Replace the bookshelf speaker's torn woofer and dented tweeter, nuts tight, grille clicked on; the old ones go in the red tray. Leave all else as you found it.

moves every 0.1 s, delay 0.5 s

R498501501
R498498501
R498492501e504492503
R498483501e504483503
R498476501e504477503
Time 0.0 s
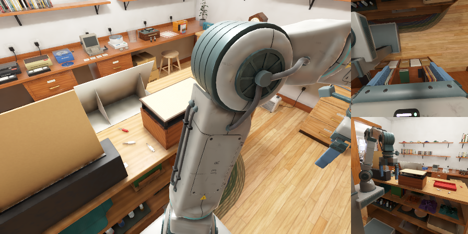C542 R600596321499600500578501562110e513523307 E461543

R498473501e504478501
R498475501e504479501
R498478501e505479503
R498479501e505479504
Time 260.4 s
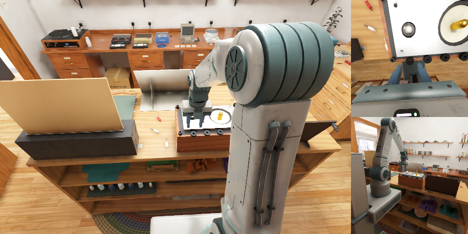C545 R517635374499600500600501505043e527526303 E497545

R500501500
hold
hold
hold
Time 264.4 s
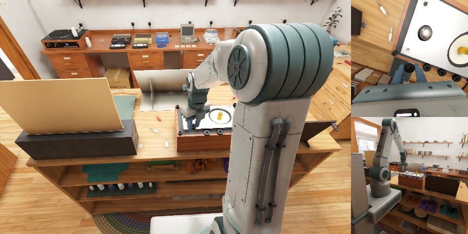C545 R516637375500600500582500557028e528526304 E497545

R496500505501437500500
R496500505500437500500
R496500505500437500500
R497500506501437499500
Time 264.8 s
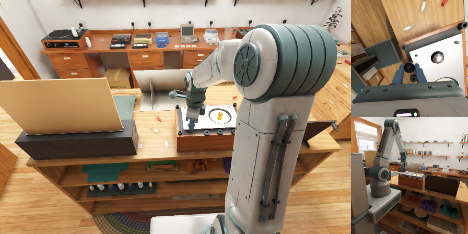C545 R514637377500600500511500599028e531527307 E497545

R497501505501438500500
R496500505501445500500
R497500504500455500500
R498501502500468500500
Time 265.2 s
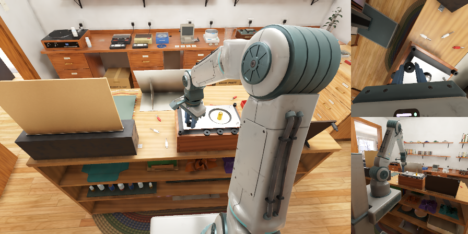C545 R513637379499600500431500572028e535528309 E497545

R499501501500479500500
R499501500501488500500e507503503
R500500501500494500500
R500500500500497500500e508503503
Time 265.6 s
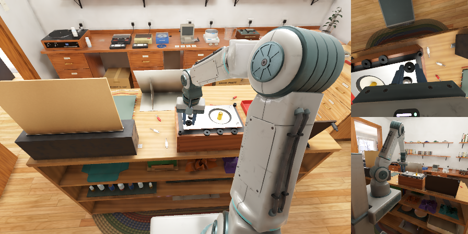C545 R511637381499600500400499500028e540530312 E497545

Re507502503
R500500500500499500500
Re506502502
R500500500500499500500
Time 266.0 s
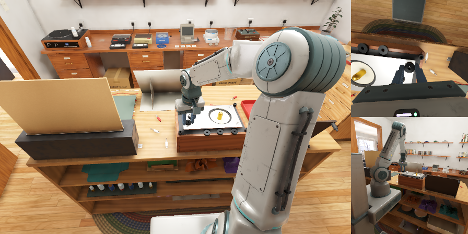C545 R511638381499600500404499473029e543531314 E497545

hold
hold
hold
hold
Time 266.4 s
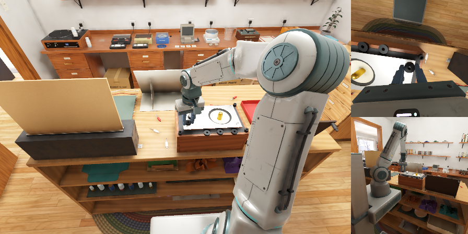C545 R511638382499600500404499471029e546532315 E497545

R501505504
R501511508
R500516508
R500515504
R500510499
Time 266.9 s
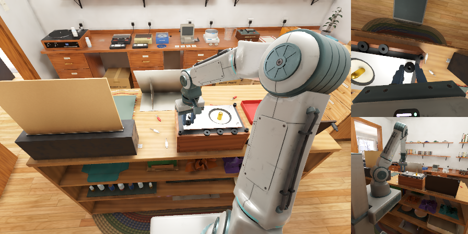C545 R511638381499600500404499470029e547533315 E497545

hold
hold
R501502499499524500500
R501503499499548500500
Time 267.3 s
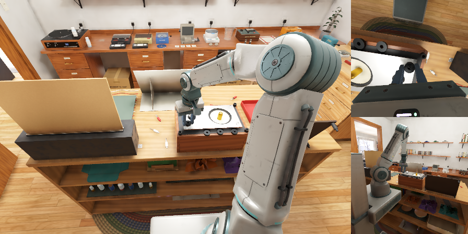C545 R511642384499600500404499471028e547535318 E497545

R501503498499562500500
R500503498499563501500
R500503498499564501500
R500502499499564501500
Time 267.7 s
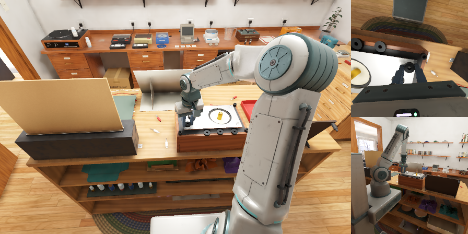C545 R511643384499600500404499472028e547536320 E497545

R499502499499564501500
R499502499499564501500
R499502499499564501500
R499502499499564501500
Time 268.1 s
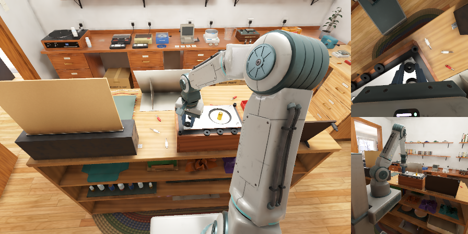C545 R511643384500600501414499551028e541534318 E497545

R499502500499563501500
R499502500499563501500
R499502500500564501500
R499502501500564501500
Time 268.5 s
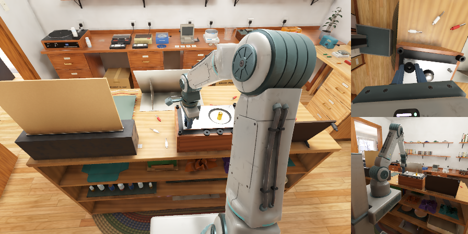C545 R511643384500600500484500599028e534532317 E497545

R499502501500564501500
R500502501500564502500
R500502501500564502500
R500502501500564502500
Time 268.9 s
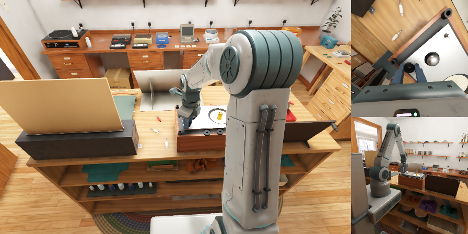C545 R511643384500600500565500576028e529532316 E497545

R501502501499564501500
R501502501499564501500
R501502501500564501500
R501502500500564501500
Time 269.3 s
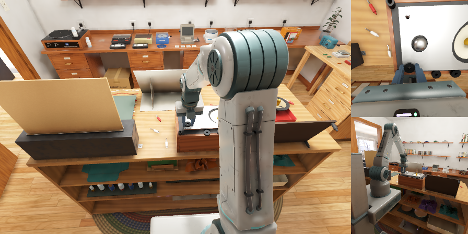C545 R511643383500600500600500499028e523531315 E497545

R502502500500564501500
R502502500500564501500
R502502499500564501500
R502502499500564501500
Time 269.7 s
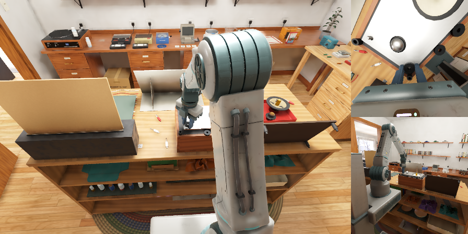C545 R511643384500600500564500423028e518532314 E497545

R502502499500564500500
R502502498499564500500
R502502498499564500500
R502502498499560500500
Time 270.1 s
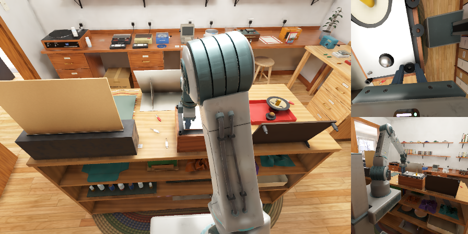C545 R511643384499600500483500401028e512532313 E497545

R502502498499539500500
R502502497499517500500
hold
hold
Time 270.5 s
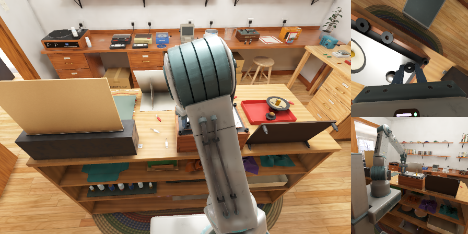C545 R511643384499600500414500449028e505534312 E497545

R501502497499500500516
hold
hold
hold
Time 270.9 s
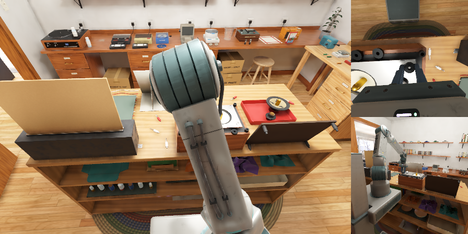C545 R511643384500600501400500493028e500535311 E497545

R500500501500496501500
R501500500500476500500
R501500500500454500500
R500500500500440500500
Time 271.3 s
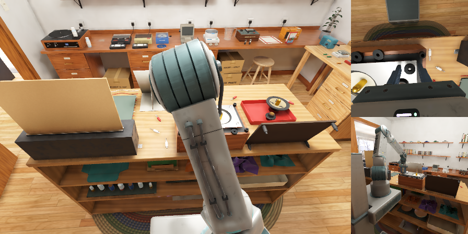C545 R511644383500600500400500493044e500535312 E497545

R500499501501438500500
R500500500501437500500
R500500500500437499500
R500500500500437499500
R500500501500437500500
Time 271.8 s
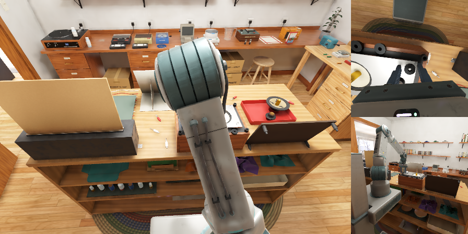C545 R511644383500600500407500463044e503535312 E497545

R500499500500437500500
R500499500501437500500
R500500500501437500500
R500500500500438499500
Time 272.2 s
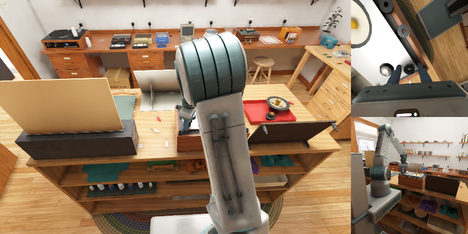C545 R511644383499600500468500405044e510533313 E497545

R500500500500438499500
R500500500500437499500
R500500500501437500500
R500500500501437500500
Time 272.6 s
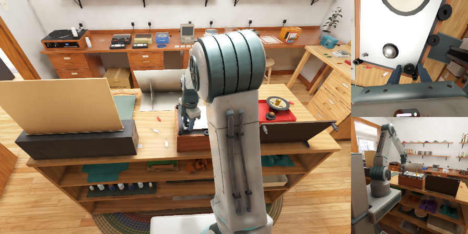C545 R511644384499600500552500414044e516532314 E497545

R500500500500437499500
R500500500500437499500
R500500501500437499500
R501500500501437500500
